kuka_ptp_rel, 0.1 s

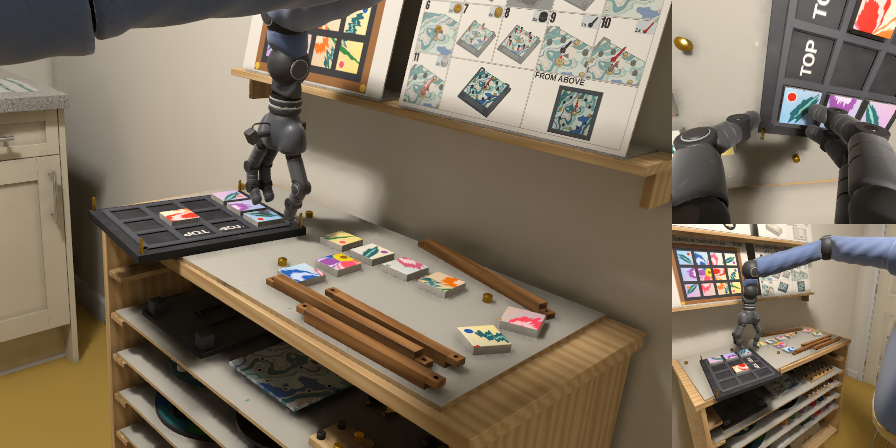R joints 103 31 -111 99 -67 8 83, 804 -109 76, 5 10 -99, 25 96 11, 62, tips 0 -43 176, 15 42 178, -15 42 178. Torso joints 641. Base. Camera -245 -902 493, 80 50 -33, 55 -83 7

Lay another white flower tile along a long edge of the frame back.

PTP_REL {A1 0.87, A2 1.08, A3 -1.38, A4 -0.01, A5 -0.06, A6 0.53, A7 -8.03}
GRIP(64.3)
